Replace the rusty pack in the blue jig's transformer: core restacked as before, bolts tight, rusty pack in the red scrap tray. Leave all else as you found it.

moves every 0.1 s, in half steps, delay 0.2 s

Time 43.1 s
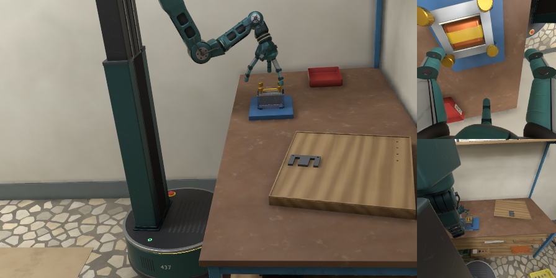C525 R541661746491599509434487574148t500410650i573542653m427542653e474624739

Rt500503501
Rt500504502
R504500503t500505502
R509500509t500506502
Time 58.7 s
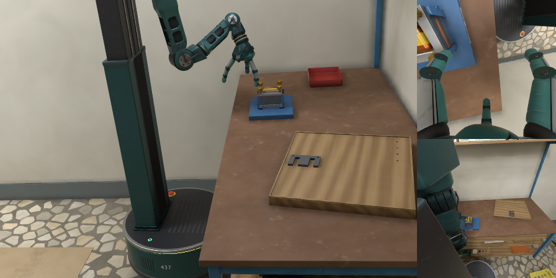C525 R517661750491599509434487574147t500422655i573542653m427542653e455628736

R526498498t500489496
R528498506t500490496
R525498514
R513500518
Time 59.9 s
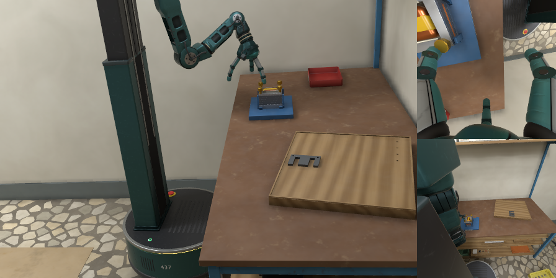C525 R522660756492599509432488572148t500409649i573542653m427542653e459628738

Rt500508503
Rt500503501
Rt500496499
Rt500494498
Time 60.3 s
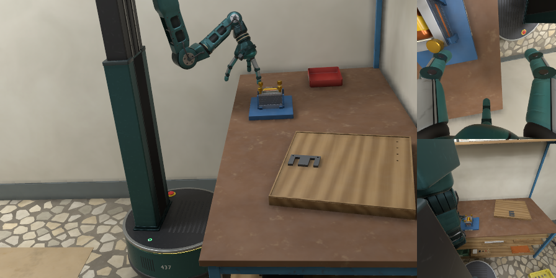C525 R520660755492599509433488573147t500422655i573542653m427542653e458628738

Rt500494498
R503500501t500494498
Rt500493497
Rt500493497
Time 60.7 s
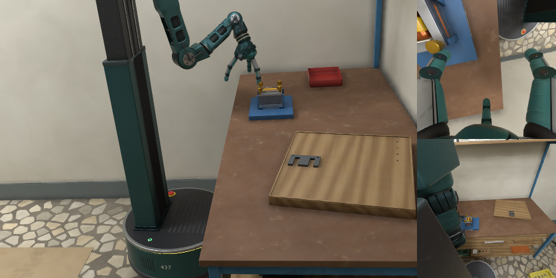C525 R520661756491599509434487574148t500420654i573542653m427542653e458628738

Rt500492497
Rt500491497
R500500496
R492498493t500491496
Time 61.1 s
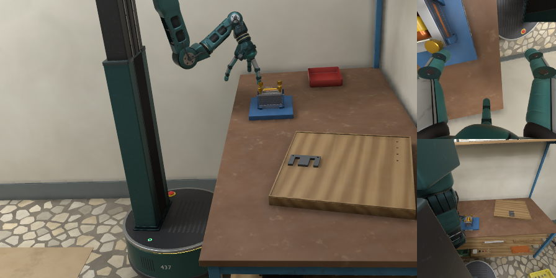C525 R520661756491599509434487574148t500419654i573542653m427542653e458628738

R487498488t500490496
R487500484
R492500479
R499500476t500491496
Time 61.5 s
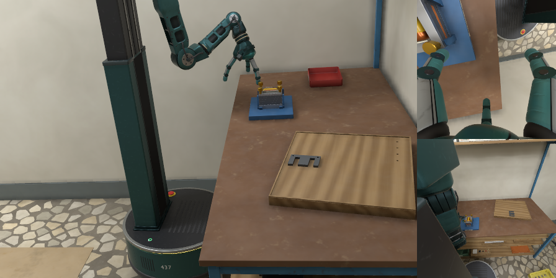C525 R518661755492599510433487573148t500417653i573542653m427542653e456628737

R505500475t500490496
R512500476t500488495
R519502479t500486495
R525500487t500487495
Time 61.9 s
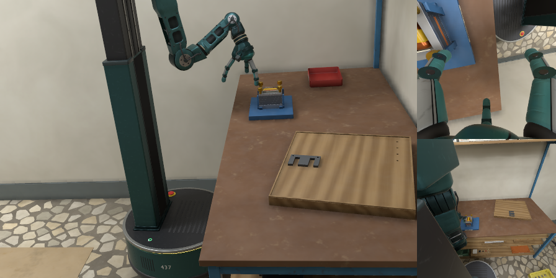C525 R517660751491599509434487574148t500418653i573542653m427542653e455628736

R526500498
R521500505t500499500
R515498508t500507503
R510498511t500509504
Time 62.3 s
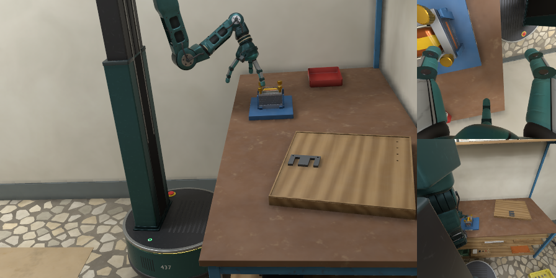C525 R522661750492599509434487574148t500406648i573542653m427542653e458628736

R507500514t500508503
R502500517t500507502
R495500521t500508503
R488500521t500508503
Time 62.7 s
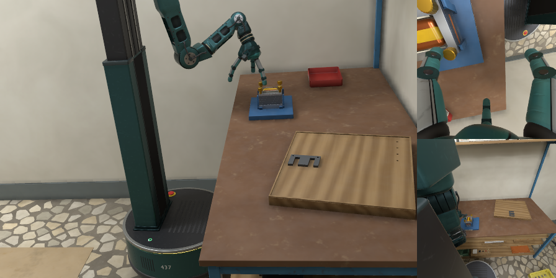C525 R524660752492599509434488574148t500411651i573542653m427542653e460627738

R481500516t500509504
R476500510t500510504
R473502500t500509503
R476502492
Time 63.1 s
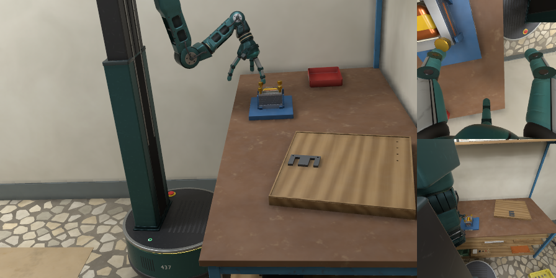C525 R522660756492599509433488573148t500417653i573542653m427542653e459627738

R480502488
R487500487t500496499
R493500486t500495498
R498500483t500495498
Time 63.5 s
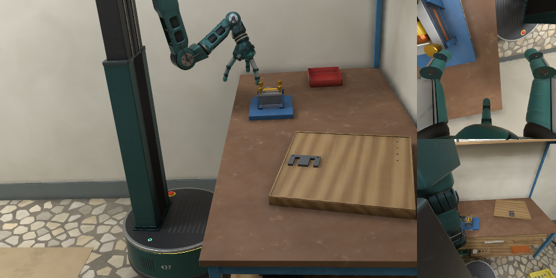C525 R518660754492599509433488573148t500421654i573542653m427542653e456628737

R504500480t500495498
R511500481t500492498
R517500485t500490497
R524500490t500489497
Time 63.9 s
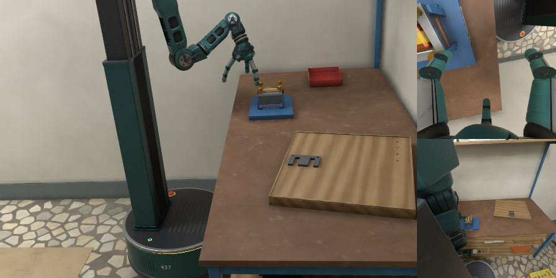C525 R517660751491599509434487574147t500422654i573542653m427542653e455628736

R528500497t500489496
R528500506t500490496
R524498512t500495497
R514500515
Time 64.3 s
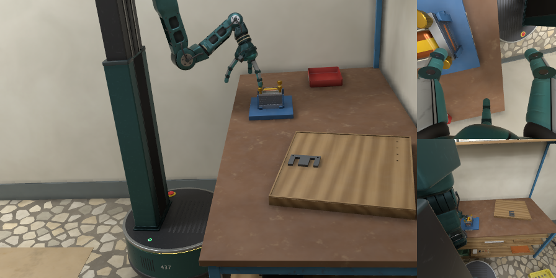C525 R521660749492599509435487575148t500410651i573542653m427542653e458628736

R506500517t500502500
R500498518t500504502
R496498518t500506503
R490500516t500508504
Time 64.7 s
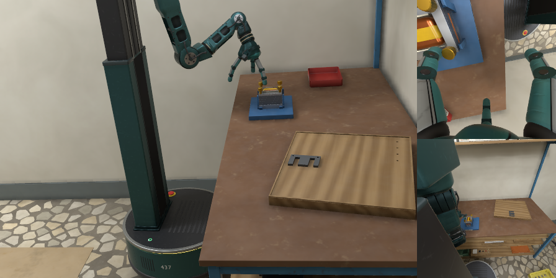C525 R523660753492599509434488574148t500409649i573542653m427542653e460627738

R485502514t500510504
R478502509t500511504
R474500502t500512504
R474500493t500510503
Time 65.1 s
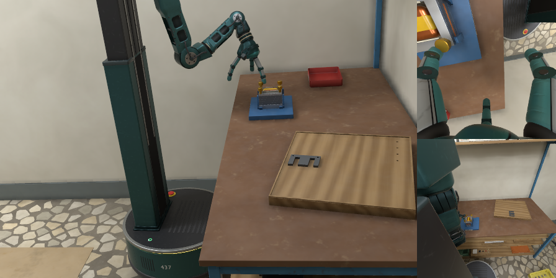C525 R522660756492599509432488573148t500412651i573542653m427542653e459627738

R477500485t500506502
R485500483t500499500
R495500485t500495499
R501500484
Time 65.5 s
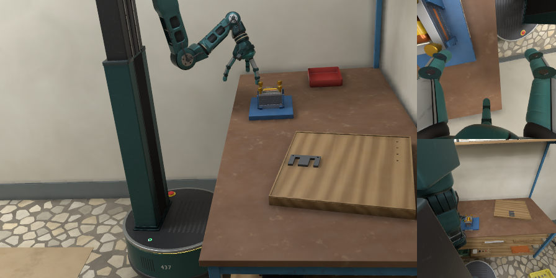C525 R517660754492599509433488573148t500421654i573542653m427542653e456628737

R504500482t500494498
R511500481t500492497
R518500482t500489496
R524500490t500490497
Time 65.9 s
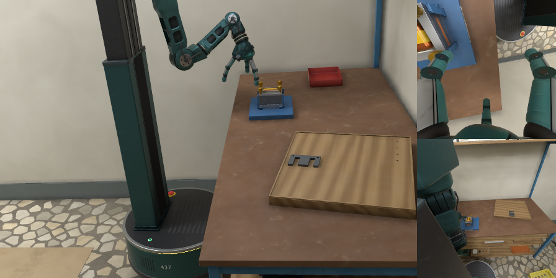C525 R517660751491599509434488574148t500421654i573542653m427542653e455628736

R525500501t500492497
R522500509
R515498512t500501500
R509498513
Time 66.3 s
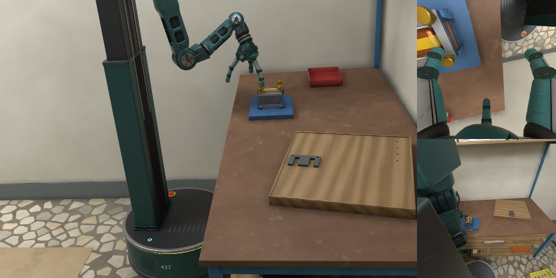C525 R522660750491599509434487574148t500410650i573542653m427542653e458628737

R504498513t500503501
R499500516t500504502
R494500519t500505502
R488500517t500506503
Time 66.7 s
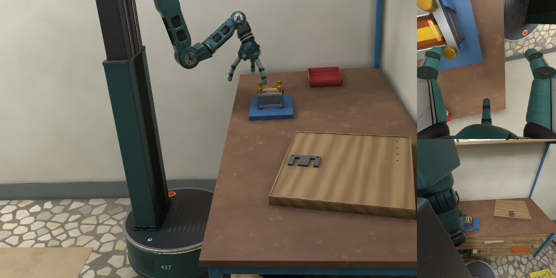C525 R523660753492599509433488574148t500410650i573542653m427542653e460627738

R483500511t500507503
R478500505t500506502
R477500498t500504501
R480500492
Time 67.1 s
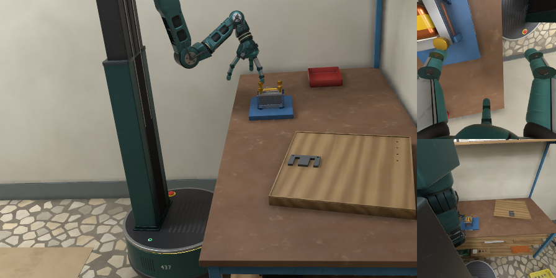C525 R521660756492599509433488573148t500417653i573542653m427542653e459628738

R486500494
R487500500t500498499
R487500496t500497499
R485500479
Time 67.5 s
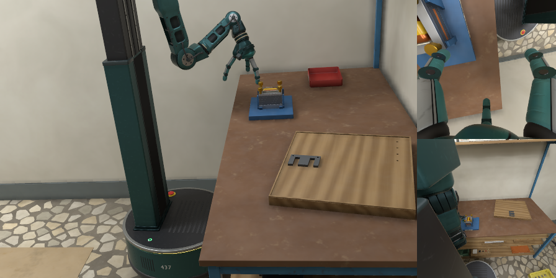C525 R517660755492599509433488574148t500418653i573542653m427542653e456628737

R487500469
R493502468
R497504468
R498504465
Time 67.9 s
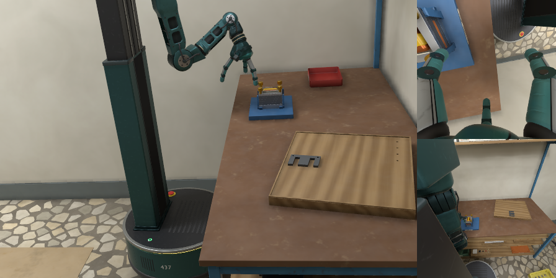C525 R515660750492599509433488574148t500416653i573542653m427542653e452629735

R497504463
R495504460
R496504462
R499502467
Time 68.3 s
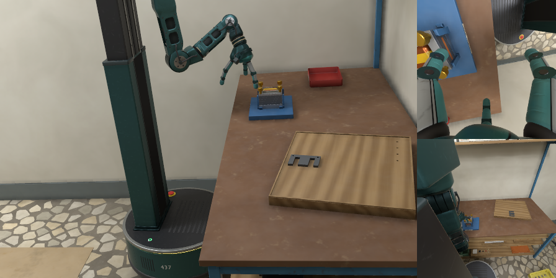C525 R514661742492599510433487574148t500416653i573542653m427542653e449629733

R500502473
R507502479
R512500483
R518500487t500498499
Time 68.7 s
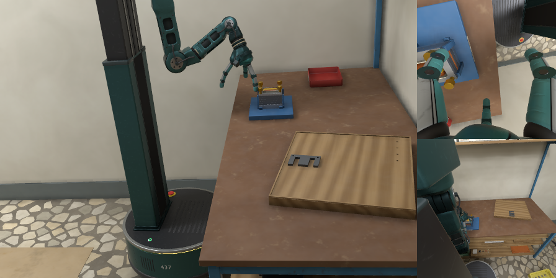C525 R514661736491599510434487574148t500418653i573542653m427542653e448629732

R521500489t500495499
R524498495t500493498
R524498499t500491497
Rt500491496
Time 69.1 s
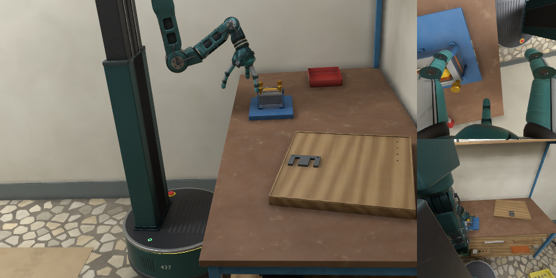C525 R516661733491599509434487574148t500421655i573542653m427542653e451629733

Rt500491496
hold
R502500504t500499500
Rt500502501
